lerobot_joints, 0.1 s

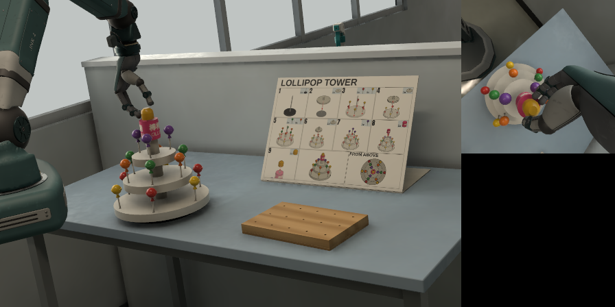R joints -49 31 85 64 -76, 422 376 280, 35 -49 -80, -46 65 -60, 35, tips 15 22 124, 21 72 125, 4 72 125. Torso joints 657. Base. Camera 30 -1349 598, 32 91 -26, 92 -36 -13
{"j1.pos": -49.2, "j2.pos": 30.8, "j3.pos": 84.5, "j4.pos": 64.4, "j5.pos": -76.0, "grip.pos": 37, "thumb_x.pos": 14.9, "thumb_y.pos": 21.6, "thumb_z.pos": 124.3, "index_x.pos": 21.2, "index_y.pos": 72.0, "index_z.pos": 125.3, "middle_x.pos": 3.6, "middle_y.pos": 71.7, "middle_z.pos": 125.1, "t1.pos": 657.1, "forward.pos": 0.0, "left.pos": 0.0, "turn_left.pos": 0.0}

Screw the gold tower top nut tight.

{"j1.pos": -49.8, "j2.pos": 28.1, "j3.pos": 88.8, "j4.pos": 63.3, "j5.pos": -102.9, "grip.pos": 37, "thumb_x.pos": 14.8, "thumb_y.pos": 21.8, "thumb_z.pos": 124.3, "index_x.pos": 21.1, "index_y.pos": 71.8, "index_z.pos": 125.2, "middle_x.pos": 3.6, "middle_y.pos": 71.7, "middle_z.pos": 125.2, "t1.pos": 657.0, "forward.pos": -0.1, "left.pos": 0.1, "turn_left.pos": 0.0}
